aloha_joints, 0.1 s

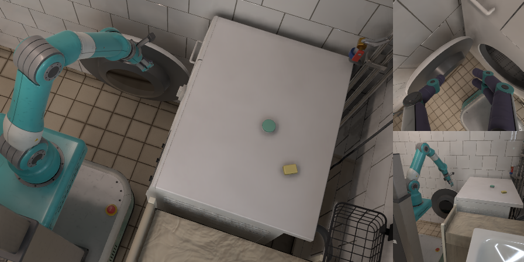R joints 22 24 114 -5 16 106, 483 -172 801, 43 -18 -88, -62 -77 -15, 44, tips 0 -30 122, 10 29 123, -10 29 123. Torso joints 405. Camera -184 -498 2067, 36 6 -93, 31 -95 6
[0.385, 0.417, 1.993, -0.088, 0.284, 1.842, 0.41, 0.000, -0.030, 0.122, 0.010, 0.029, 0.123, -0.010, 0.029, 0.123, 0.405]

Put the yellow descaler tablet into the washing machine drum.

[0.471, 0.354, 1.928, -0.166, 0.446, 1.757, 0.42, 0.000, -0.029, 0.122, 0.010, 0.029, 0.123, -0.010, 0.029, 0.123, 0.405]
